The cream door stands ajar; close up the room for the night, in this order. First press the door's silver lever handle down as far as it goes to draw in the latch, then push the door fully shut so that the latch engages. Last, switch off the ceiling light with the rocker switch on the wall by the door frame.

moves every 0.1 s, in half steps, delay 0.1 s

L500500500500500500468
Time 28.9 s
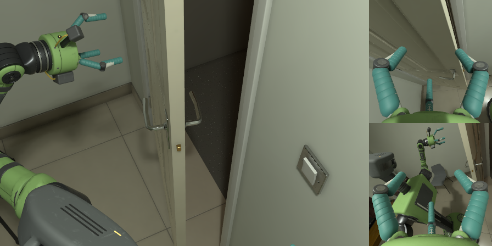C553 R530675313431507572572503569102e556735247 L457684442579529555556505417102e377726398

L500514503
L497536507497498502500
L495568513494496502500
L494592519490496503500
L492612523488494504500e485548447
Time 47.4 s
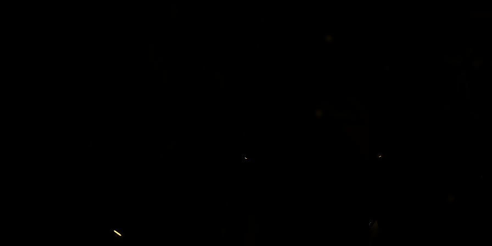C553 R530675313431507572572503569102e556735246 L547720377572562532563461433002e478704420

L480496490500500500540e492482503
L459492480500500500540e487464502
L441488473500500500540e483450500
L439488472500500500540e483450497
L448490476500500500540e485454496
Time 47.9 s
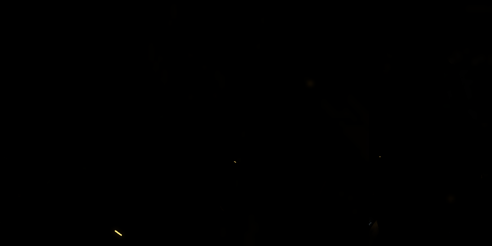C553 R530675313431507572572503569102e556735246 L539718373572561532563461433057e476697419

L463494482500500500540e489464495
L480498490498500501535
hold
hold
hold
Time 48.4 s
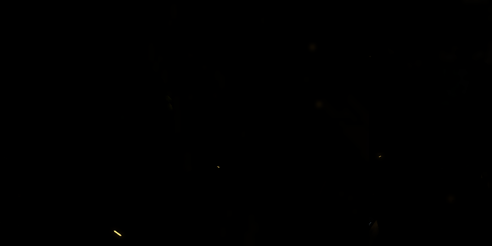C553 R530675313431507572572503569102e556735246 L534717370572561531563460433102e474692419

hold
hold
L500500500
hold
hold
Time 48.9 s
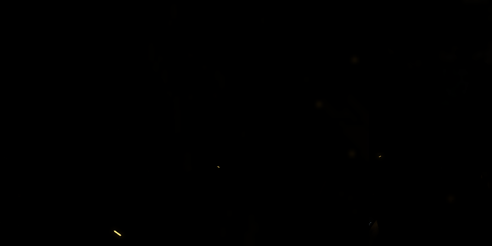C553 R530675313431507572572503569102e556735246 L534717370572562531563460433102e474692419

hold
hold
hold
hold
hold
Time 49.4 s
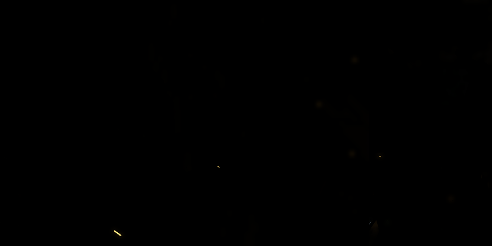C553 R530675313431507572572503569102e556735246 L534717370572562531563460433102e474692419

done
